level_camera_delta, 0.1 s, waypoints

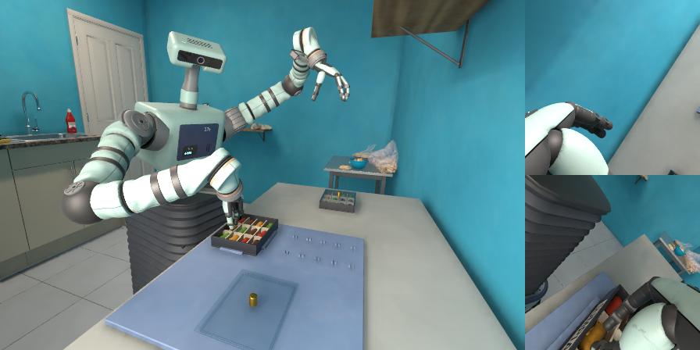R -72 290 634, 1 100 4, 27 -4 96, 7, tips 13 26 104, 13 53 106, 5 37 62. L 209 -49 846, 0 100 0, -82 0 57, 81, tips 13 10 103, 18 -89 104, 3 -90 105. Camera 329, 0 24 97, 100 -2 0

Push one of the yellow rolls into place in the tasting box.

R499481500501498500501t500500500i500500500m500500499 L501500500500500500500
